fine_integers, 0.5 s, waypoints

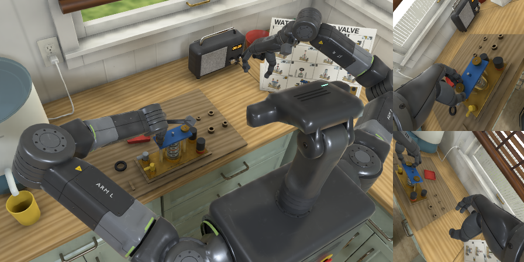R 458 -291 302, 0 -1 -100, 85 52 0, 52, tips 15 13 124, 24 80 125, 6 81 125, -10 40 66, -22 39 60. L 465 56 150, -1 1 -100, -89 45 1, 24, tips 15 -27 124, 24 -66 126, 6 -67 126, -10 -40 66, -22 -39 60. Base. Camera -178 337 994, 55 -36 -75, -50 -87 5
45826,-29102,30173,15296,27355,-126,5229,1519,1330,12418,2364,8048,12550,600,8069,12502,-1009,4005,6591,-2165,3891,5960,46521,5634,15021,16509,-26717,-235,2425,1543,-2740,12443,2373,-6625,12618,631,-6704,12568,-965,-3999,6567,-2152,-3862,5966,0,0,0

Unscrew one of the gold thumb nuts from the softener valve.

45818,-29197,30168,15302,27354,-125,5229,1525,1369,12424,2371,7997,12557,596,8029,12520,-1012,4012,6582,-2139,3891,5965,46586,5605,15085,12591,-28706,-108,459,1668,-5040,11666,2174,-5258,12152,625,-5444,12066,-965,-3999,6319,-2053,-3963,5713,-6,6,1
